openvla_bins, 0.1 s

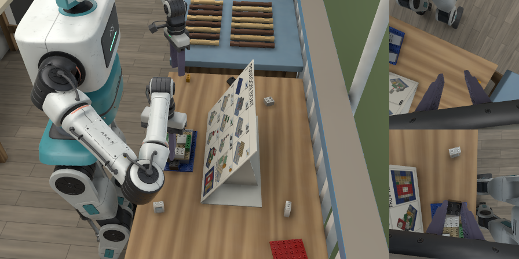R -91 79 1275, 0 75 66, -96 -18 20, 30. L -64 -236 1545, 1 70 71, -45 -63 63, 49. Base. Camera 1067, -1 -70 -71

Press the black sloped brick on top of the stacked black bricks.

133 126 136 128 120 120 0 137 127 132 128 128 128 99 128 128 128
